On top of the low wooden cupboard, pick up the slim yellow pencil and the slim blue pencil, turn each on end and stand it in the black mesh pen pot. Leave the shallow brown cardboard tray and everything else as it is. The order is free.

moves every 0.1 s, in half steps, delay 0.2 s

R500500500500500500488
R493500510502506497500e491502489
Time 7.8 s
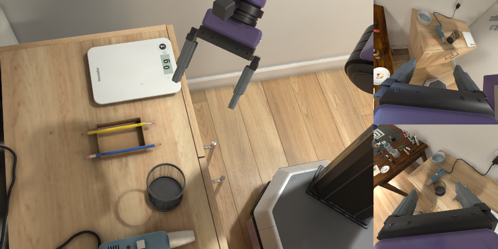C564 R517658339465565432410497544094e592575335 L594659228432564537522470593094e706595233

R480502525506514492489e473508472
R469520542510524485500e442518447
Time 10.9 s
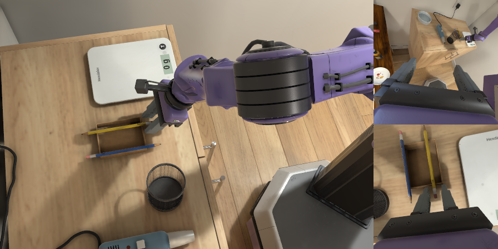C564 R492734360454588493479497598030e535616320 L594659228432564537522470593094e706595233

R500500500502500501470
R500500500
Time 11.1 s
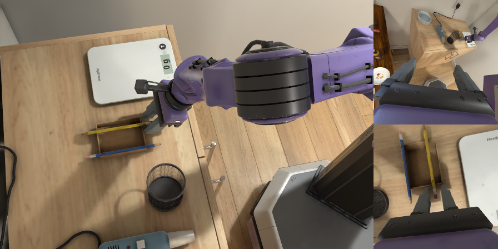C564 R492734360454588493479497598030e534616320 L594659228432564537522470593094e706595233

hold
R500500500500500500500
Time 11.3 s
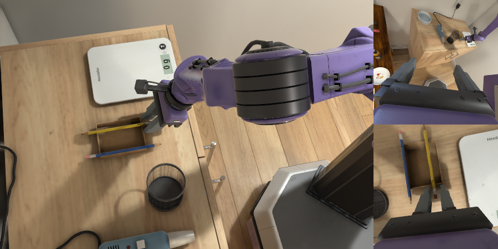C564 R492734360454588493479496598007e535616319 L594659228432564537522470593094e706595233

hold
hold
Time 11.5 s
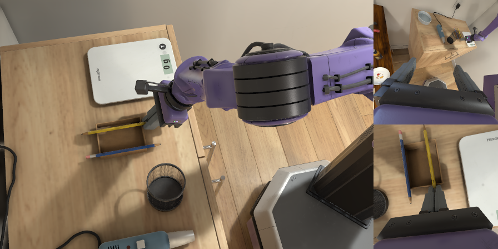C564 R492734360453588494479496598007e535616319 L594659228432564537522470593094e706595233

hold
R501480498500494500500e509490494
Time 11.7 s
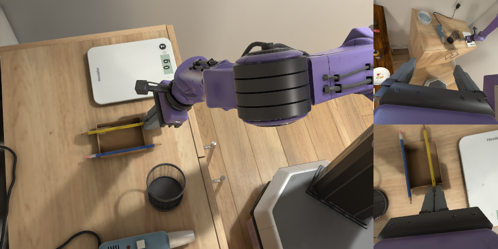C564 R492734360454588494479496598007e535616319 L594659228432564537523470593094e706595233

R501456496501484503500e520474492
R501422488502470504500e537450489
R499396480503460507500e551434489
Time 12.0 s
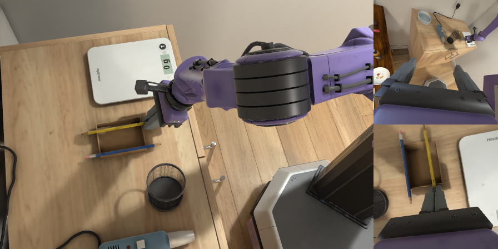C564 R492733360454588493477496597007e536615318 L594659228432564537522470593094e706595233

R500378468503454509500e566424482
R500370454503452509500e578424479
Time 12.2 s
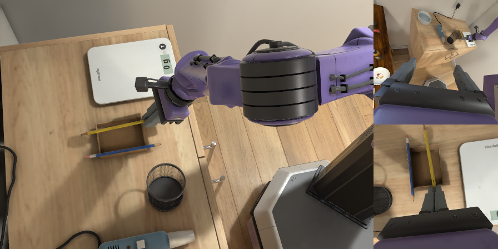C564 R492726359453588489469495595007e539610318 L594659228432564537522470593094e706595233

R499370441502450511500e589430474
R498374428504450512500e594438473
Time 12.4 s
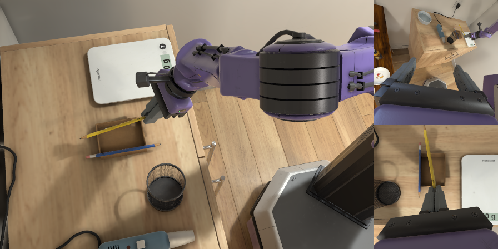C564 R492716356453587484457493590007e546603316 L594659228432564537523470593094e706595233

R501382418503450514500e599448473
R500386408503450517500e600454475
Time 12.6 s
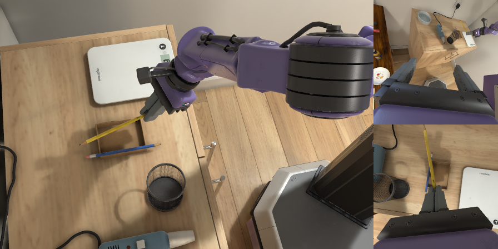C564 R492705351453585478445491583007e553598313 L594659228432564537523470593094e706595233

R502396399503450517500e598464475
R500402391502452518500e594474477
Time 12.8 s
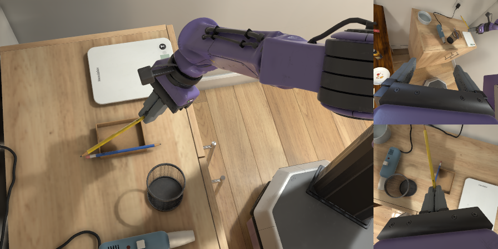C564 R492695344453584472434487574007e562594311 L594659228432564537523470593094e706595233

R499414382504452519500e588482478
R499424378502452521500e579488484
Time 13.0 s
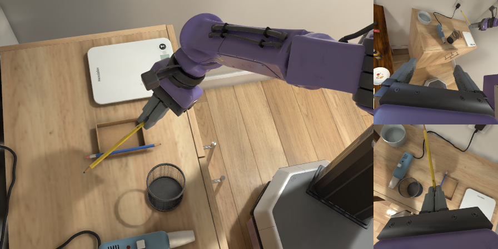C564 R492687336453582467425483564007e570591309 L594659228432564537523470593094e706595233

R500440381502454521500e565482501
R501454389501454523500e546482510
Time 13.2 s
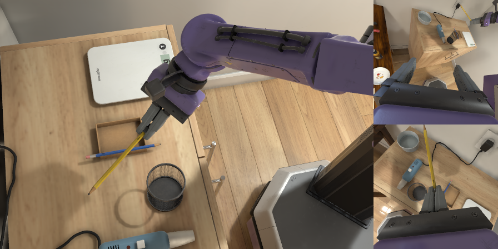C564 R492679326453579461418478553007e577590307 L594659228432564537523470593094e706595233

R500470408502454526500
R501482432505454528500
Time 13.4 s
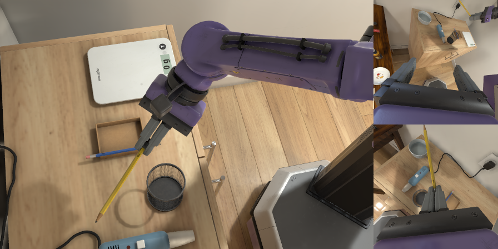C564 R492675316454577456414472542007e582589307 L594659228432564537523470593094e706595233

R500492458517444536500e498490513
R499496480531432546500e495494511
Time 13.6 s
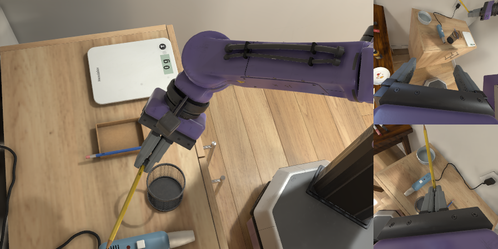C564 R492672309455574450411465530007e583588308 L594659228432564537523470593094e706595233

R500500493547418559500e495492511
R500500500555410568500
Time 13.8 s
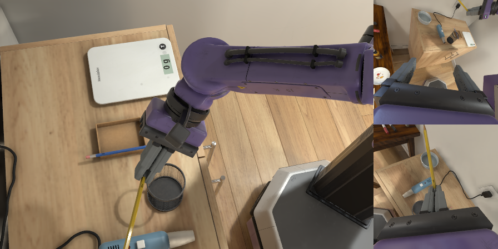C564 R492671305455572447412455514007e583587309 L594659228432564537522470593094e706595233

R502500501559406573500e498500499
R500500500561402574500e499500502
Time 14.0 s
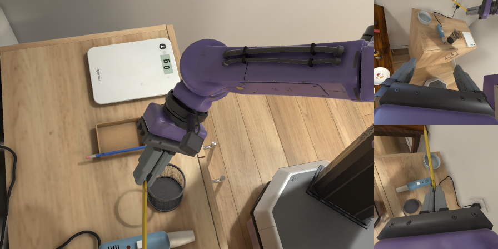C564 R492671305456571446420441487007e583587309 L594659228432564537522470593094e706595233

R500500500561402574500e499498502
R499500502563402575500e498498506
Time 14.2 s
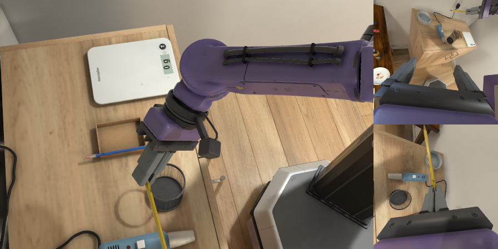C564 R492671305455571446442431457007e583587309 L594659228432564537522470593094e706595233

R501500503561402576500
R502500501563402575500e502500501
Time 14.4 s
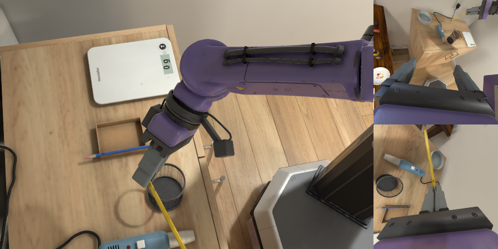C564 R492671305456571446472431433007e583587309 L594659228432564537522470593094e706595233

R500500500563402575500e501502496
R500498500561404574500e499498504
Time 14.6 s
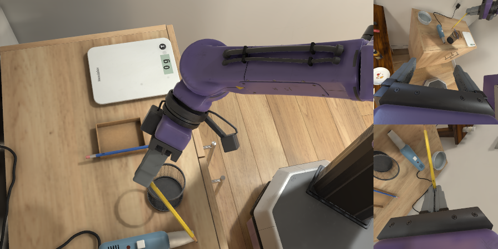C564 R492671305455571446516447417007e583587309 L594659228432564537522470593094e706595233

R500500500554414566500
R500500500546428553500e499502497
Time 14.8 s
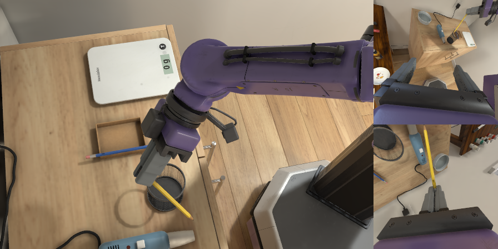C564 R492671305455571446541463417007e583587309 L594659228432564537522470593094e706595233

R500500500529454535500
hold
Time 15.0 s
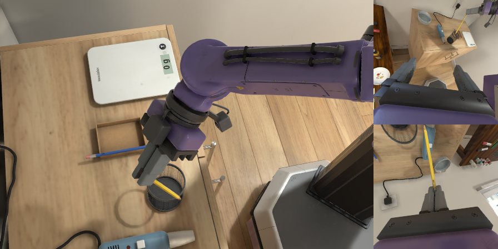C564 R492671305455571446566485426007e583588309 L594659228432564537522470593094e706595233

hold
hold
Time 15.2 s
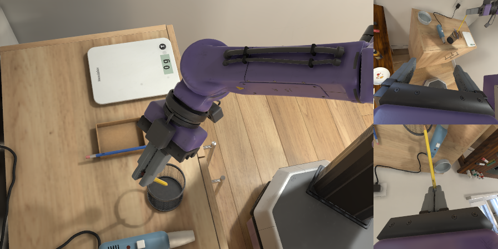C564 R492671305455571446576498435007e583587309 L594659228432564537522470593094e706595233

hold
R502524504
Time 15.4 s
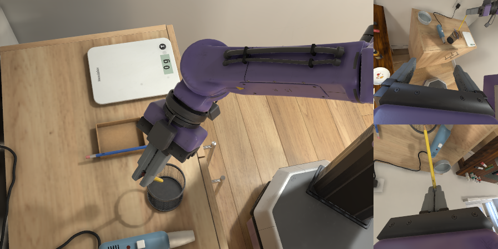C564 R492671305455571446577500436007e583587309 L594659228432564537522470593094e706595233

R507550507
R511580512
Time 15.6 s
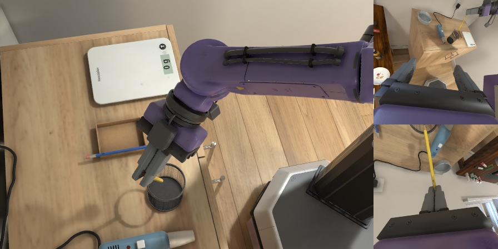C564 R492672305455571446577500436007e582587309 L594659228432564537523470593094e706595233

R513596514
R513606516e430534488
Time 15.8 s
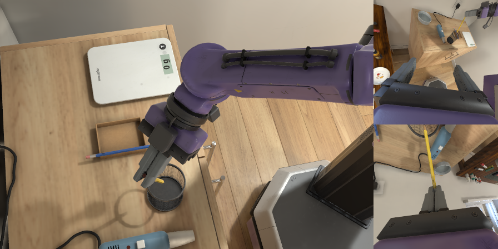C564 R493678306455571446577500436007e579588308 L594659228432564537522470593094e706595233

R515606517502498501500
R513590516
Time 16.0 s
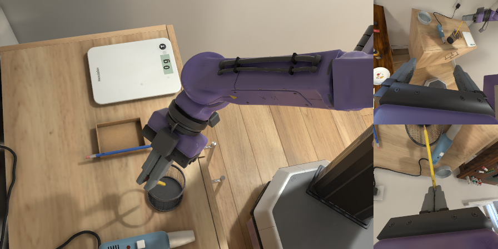C564 R494686307455571446577499436007e573591308 L594659228432564537522470593094e706595233

R509568511
R505540506
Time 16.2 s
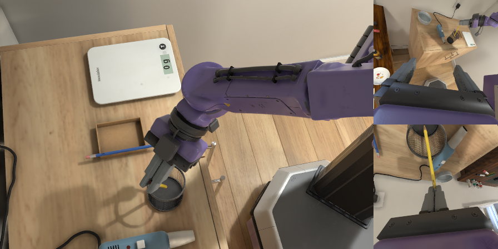C564 R495695308455571446577500437007e567594307 L594659228432564537522470593094e706595233

R504520505500500500515
R503508502
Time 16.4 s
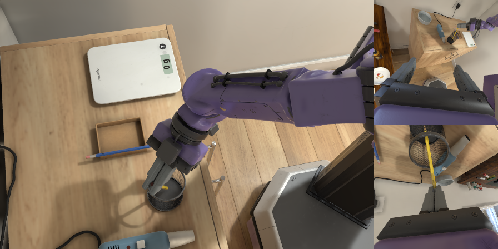C564 R495700309455571446577500437007e564596307 L594659228432564537522470593094e706595233

hold
hold
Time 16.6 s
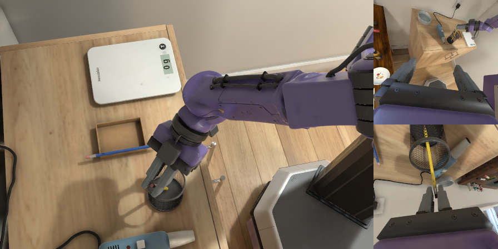C564 R496700309455571446577500437022e563597307 L594659228432564537522470593094e706595233

hold
hold
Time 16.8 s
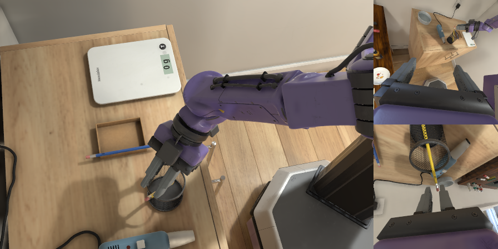C564 R496700309455571446577500437022e563597307 L594659228432564537522470593094e706595233

R505492511501504498500
R513484524503508495503
R522484549505518489500
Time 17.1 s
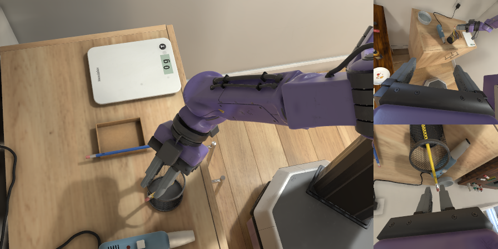C564 R496700309455571446577500437022e563596307 L594659228432564537522470593094e706595233

R530490569509528484500
R530506586510536482500e516494499
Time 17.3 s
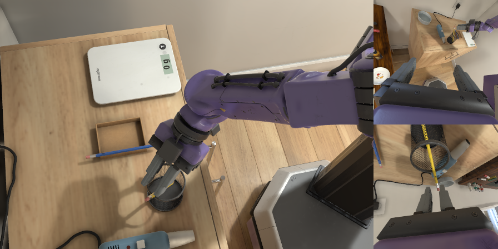C564 R497699312455573449575499434025e565595307 L594659228432564537522470593094e706595233

R528522597511538481504e499506494
R522540598513538482500e476518496
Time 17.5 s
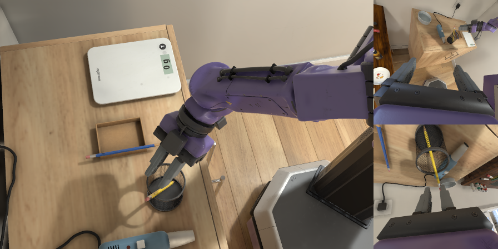C564 R499698317454576453570498429025e567594307 L594659228432564537523470593094e706595233

R516552596511540484500e461524497
R510562592513540485500
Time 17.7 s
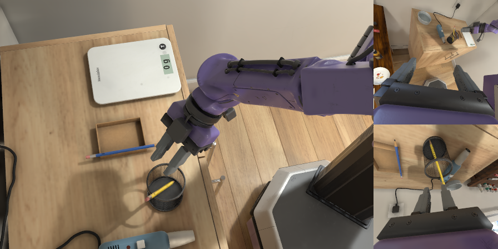C564 R502700325454579460562497421029e566595307 L594659228432564537523470593094e706595233

R506568587512542486500
R499568572512542486500
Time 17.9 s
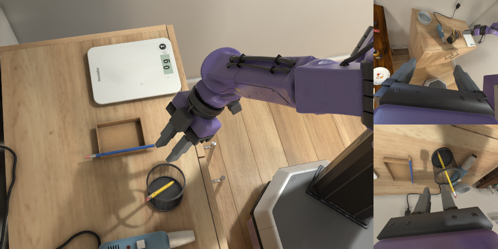C564 R503704333454583468552497415029e562597307 L594659228432564537522470593094e706595233

R493566556512542489500
R491554535510536492500
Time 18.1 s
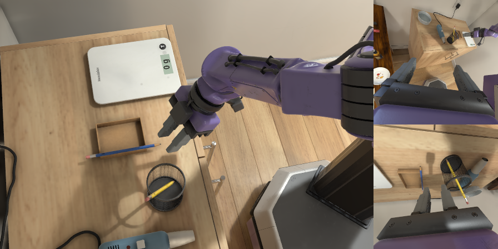C564 R503710340454585476542498409029e557600307 L594659228432564537522470593094e706595233

R489540519509528494500
R493522507505518496500
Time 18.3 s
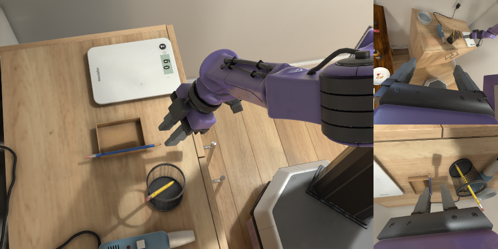C564 R502716345454588485531499405029e554604306 L594659228432564537522470593094e706595233

hold
hold
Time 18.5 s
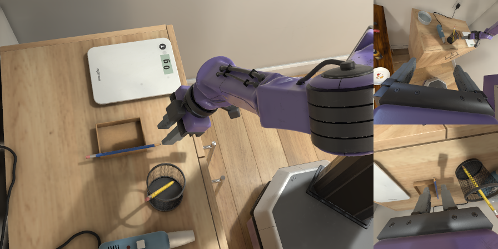C564 R501719346455589491522501402029e553606305 L594659228432564537522470593094e706595233

hold
R493520500
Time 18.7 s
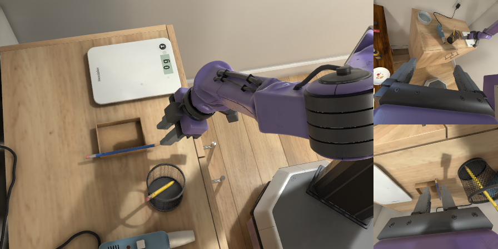C564 R501720346455589492520502402029e553606305 L594659228432564537522470593094e706595233

R485540497
R476560496
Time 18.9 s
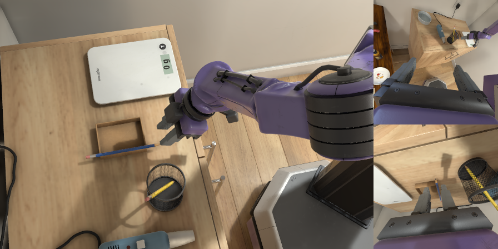C564 R501720346455589492520502402029e553606305 L594659228432564537522470593094e706595233

R472566495499498502500
R473560496
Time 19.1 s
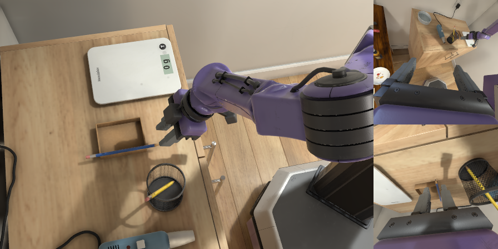C564 R500723346455589492521502402029e550610304 L594659228432564537523470593094e706595233

R479546495
R487528498
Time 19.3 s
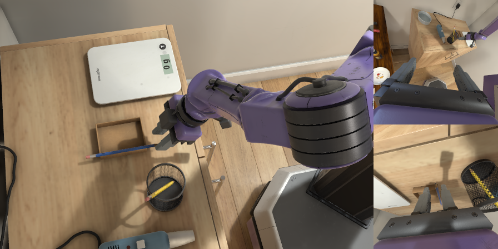C564 R497729346455589492521502402029e546615304 L594659228432564537522470593094e706595233

R492514497502500501500
R497506501
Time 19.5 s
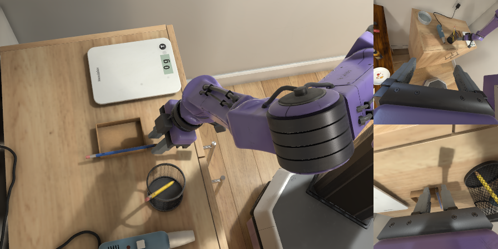C564 R496733345455589491521501402029e544618304 L594659228432564537522470593094e706595233

hold
hold
